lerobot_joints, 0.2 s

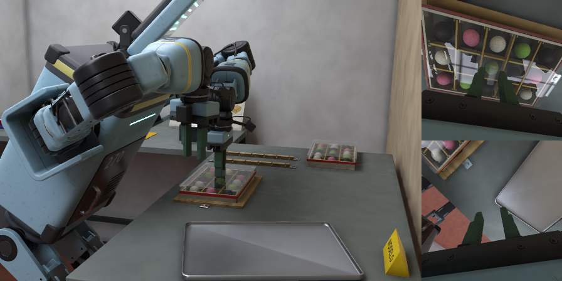R joints 150 42 -92 126 -62 92 18, 367 -153 172, 0 0 -100, 91 -41 0, 32. L joints 149 33 -111 132 -76 71 92, 359 118 54, 1 0 -100, 0 -100 0, 25. Torso joints 346. Base. Camera 717 -1263 458, -26 94 -22, 96 27 1
{"right_j1.pos": 150.4, "right_j2.pos": 42.4, "right_j3.pos": -91.6, "right_j4.pos": 126.2, "right_j5.pos": -62.1, "right_j6.pos": 92.0, "right_j7.pos": 17.8, "right_grip.pos": 29, "left_j1.pos": 149.2, "left_j2.pos": 33.3, "left_j3.pos": -111.5, "left_j4.pos": 132.1, "left_j5.pos": -76.0, "left_j6.pos": 71.1, "left_j7.pos": 91.9, "left_grip.pos": 23, "t1.pos": 345.9, "forward.pos": 0.0, "left.pos": 0.0, "turn_left.pos": 0.0}

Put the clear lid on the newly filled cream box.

{"right_j1.pos": 150.4, "right_j2.pos": 42.4, "right_j3.pos": -91.6, "right_j4.pos": 126.2, "right_j5.pos": -62.1, "right_j6.pos": 92.0, "right_j7.pos": 17.8, "right_grip.pos": 29, "left_j1.pos": 149.3, "left_j2.pos": 33.3, "left_j3.pos": -111.3, "left_j4.pos": 132.1, "left_j5.pos": -75.8, "left_j6.pos": 71.2, "left_j7.pos": 91.8, "left_grip.pos": 23, "t1.pos": 345.8, "forward.pos": -0.2, "left.pos": -0.1, "turn_left.pos": 0.0}
